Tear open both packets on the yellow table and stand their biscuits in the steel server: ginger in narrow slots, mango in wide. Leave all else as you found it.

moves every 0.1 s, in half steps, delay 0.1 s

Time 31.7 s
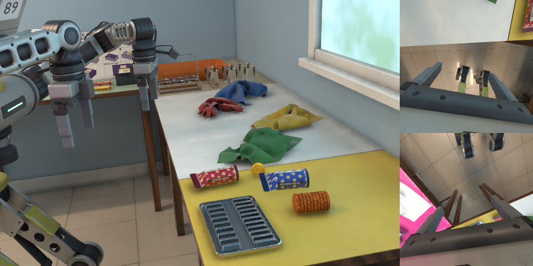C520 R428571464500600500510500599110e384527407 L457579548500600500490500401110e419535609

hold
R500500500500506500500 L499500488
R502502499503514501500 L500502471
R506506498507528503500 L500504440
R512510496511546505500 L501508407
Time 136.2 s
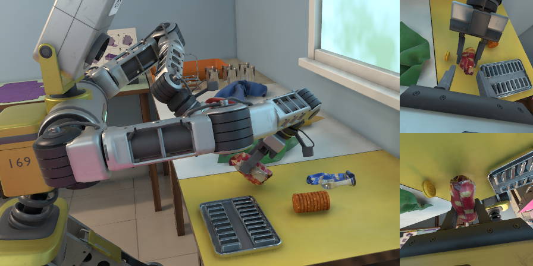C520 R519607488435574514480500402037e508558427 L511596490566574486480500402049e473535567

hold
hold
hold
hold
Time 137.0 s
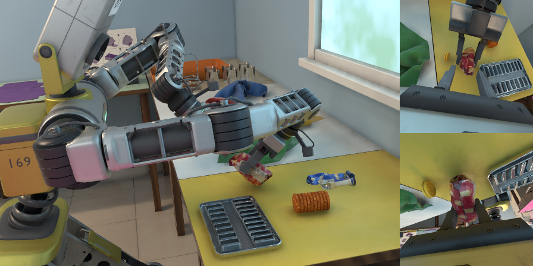C520 R519607488435574514480500402037e508558427 L511596490565574485479500402049e473535567

hold
hold
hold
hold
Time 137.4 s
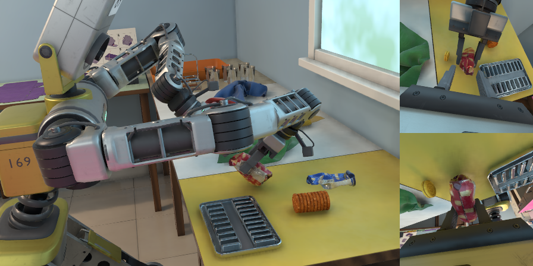C520 R519607488435574514480500402037e508558427 L511596490565574485479500402049e473535567

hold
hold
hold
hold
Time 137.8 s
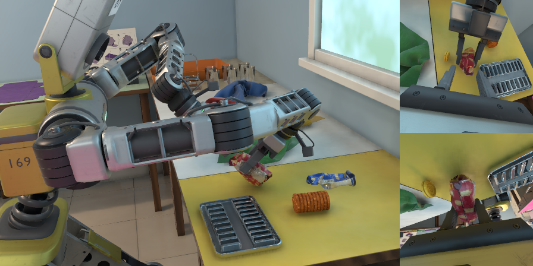C520 R519607488435574514480500402037e508558427 L511596490565574485479500402049e473535567

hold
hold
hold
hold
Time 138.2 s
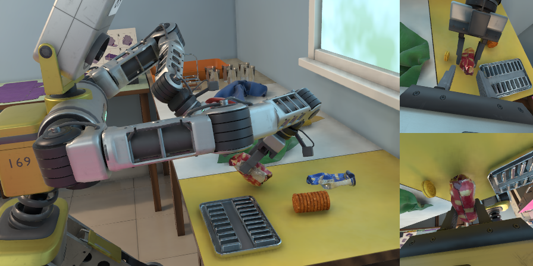C520 R519607488435574514480500402037e508558427 L511596490565574485479500402049e473535567

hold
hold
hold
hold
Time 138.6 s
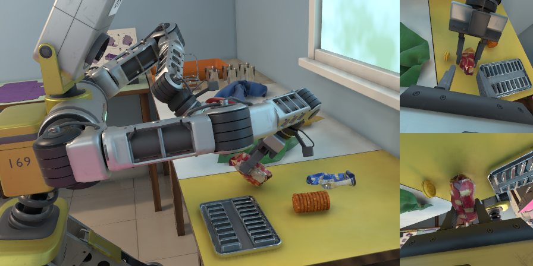C520 R519607488435574514480500402037e508558427 L511596490565574485479500402049e473535567

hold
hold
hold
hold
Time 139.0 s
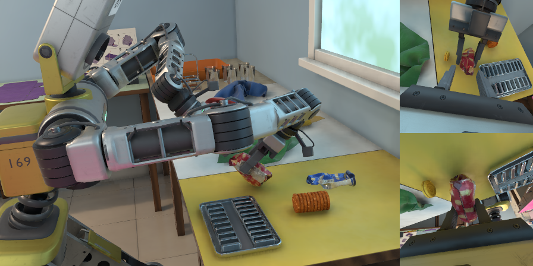C520 R519607488435574514480500402037e508558427 L511596490565574485479500402049e473535567

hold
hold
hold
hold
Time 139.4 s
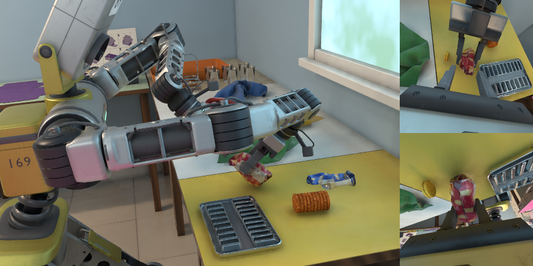C520 R519607488435574514480500402037e508558427 L511596490565574485479500402049e473535567

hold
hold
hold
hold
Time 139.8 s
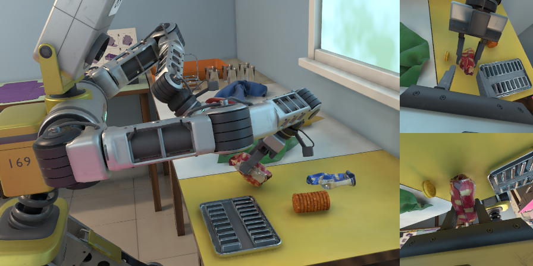C520 R519607488435574514480500402037e508558427 L511596490565574485479500402049e473535567

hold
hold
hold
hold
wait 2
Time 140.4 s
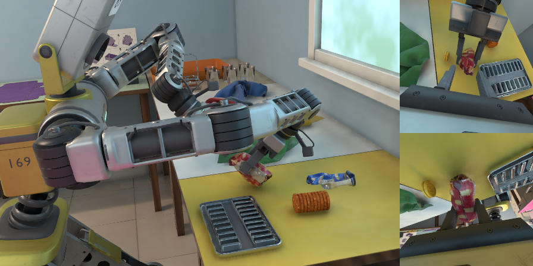C520 R519607488435574514480500402037e508558427 L511596490565574485479500402049e473535567

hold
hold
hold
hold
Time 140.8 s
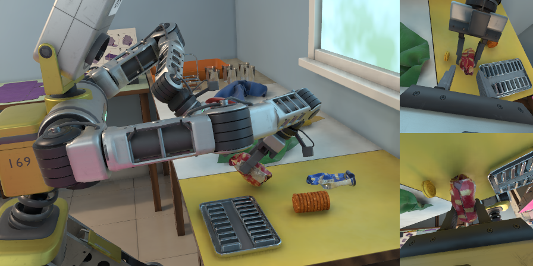C520 R519607488435574514480500402037e508558427 L511596490565574485479500402049e473535567

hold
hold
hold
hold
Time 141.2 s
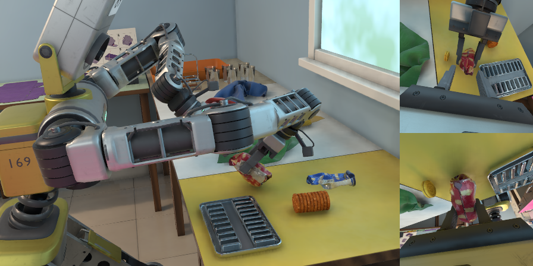C520 R519607488435574514480500402037e508558427 L511596490565574485479500402049e473535567

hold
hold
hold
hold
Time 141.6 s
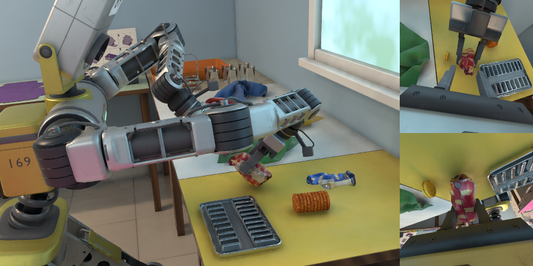C520 R519607488435574514480500402037e508558427 L511596490565574485479500402049e473535567

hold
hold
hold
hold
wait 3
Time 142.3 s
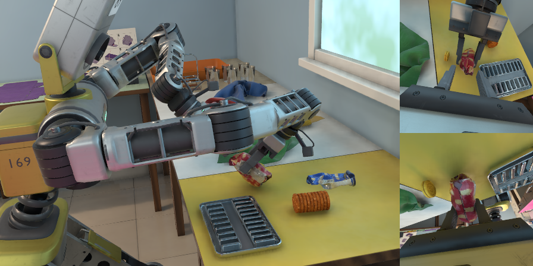C520 R519607488435574514480500402037e508558427 L511596490565574485479500402049e473535567

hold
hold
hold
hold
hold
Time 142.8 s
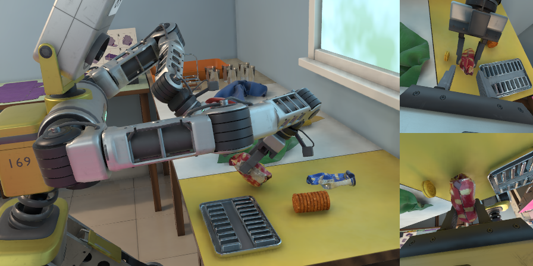C520 R519607488435574514480500402037e508558427 L511596490565574485479500402049e473535567

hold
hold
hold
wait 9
L504502499499500496496
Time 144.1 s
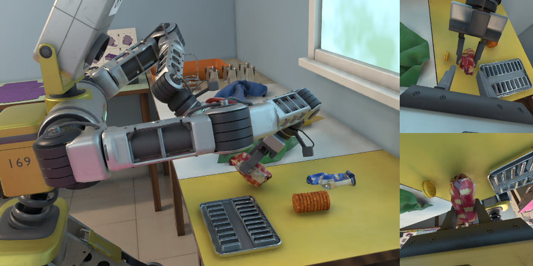C520 R519607488435574514480500402037e508558427 L511596490565574485479500402049e473535567

L511504498498500494500
L514508495499498491500
L517508496498498489496e508504490
L515508497499500491500
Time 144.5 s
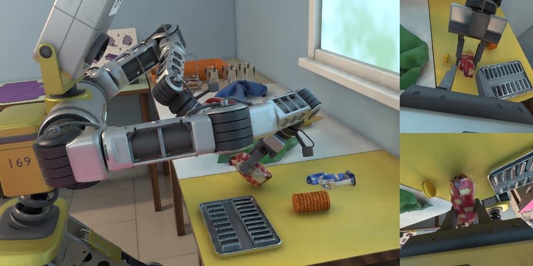C520 R519607488435574513480500402037e508558427 L513597489569571485479500402045e474536567

L512508496499500496496
L511508498499500498500
L511508498499500498496
L507506500
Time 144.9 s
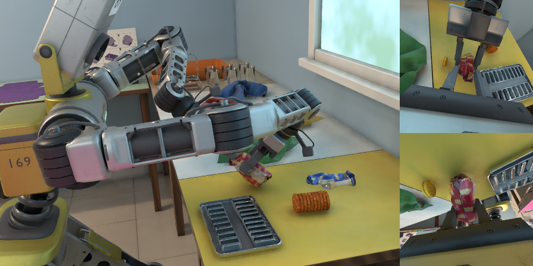C520 R519607488435574514480500402037e508558427 L516598489571568485479500402037e475537565

L504506499500500500496
hold
L500502500500500500497
hold
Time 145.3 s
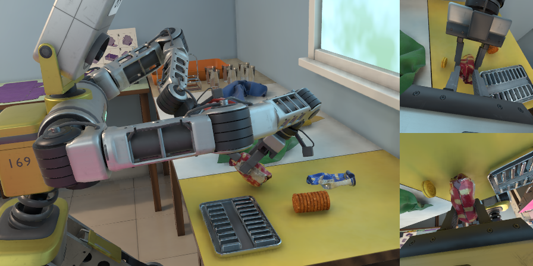C520 R519607488435574514480500402037e508558427 L517600489572568485479500402029e476538565

L500500500
hold
hold
L500500500500500500497
hold
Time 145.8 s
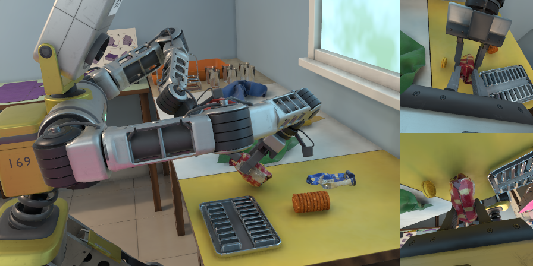C520 R519607488435574514480500402037e508558427 L517600489572568485479500402023e476539565

L500500500500500500497
hold
L500500500500500500497
hold
